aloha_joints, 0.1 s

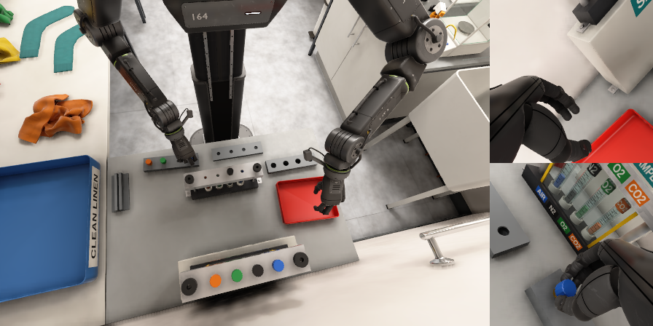R joints -35 26 -22 108 -5 -30 19, 243 -165 41, 0 0 -100, 94 34 0, 14, tips 13 25 104, 20 53 105, 5 51 105, -8 34 53, -18 33 48. L joints 48 52 -81 102 26 -49 60, 510 204 193, 0 0 -100, -99 17 0, 34, tips 13 -16 104, 20 -63 106, 6 -63 105, -9 -34 55, -18 -33 50. Torso joints 928. Base. Camera 591 -86 829, -34 14 -93, 20 98 8
[0.844, 0.912, -1.407, 1.788, 0.462, -0.850, 1.048, 0.42, 0.013, -0.016, 0.104, 0.020, -0.063, 0.106, 0.006, -0.063, 0.105, -0.009, -0.034, 0.055, -0.018, -0.033, 0.050, -0.605, 0.457, -0.391, 1.884, -0.088, -0.524, 0.332, 0.17, 0.013, 0.025, 0.104, 0.020, 0.053, 0.105, 0.005, 0.051, 0.105, -0.008, 0.034, 0.053, -0.018, 0.033, 0.048, 0.928, 0.000, 0.000, 0.000]

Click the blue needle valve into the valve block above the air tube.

[0.844, 0.912, -1.407, 1.788, 0.462, -0.850, 1.048, 0.42, 0.013, -0.016, 0.104, 0.020, -0.063, 0.106, 0.005, -0.063, 0.105, -0.009, -0.034, 0.055, -0.018, -0.033, 0.049, -0.644, 0.502, -0.378, 2.040, -0.065, -0.631, 0.330, 0.00, 0.014, 0.039, 0.100, 0.019, 0.046, 0.103, 0.004, 0.044, 0.102, -0.008, 0.034, 0.051, -0.017, 0.034, 0.046, 0.928, 0.000, 0.000, 0.000]
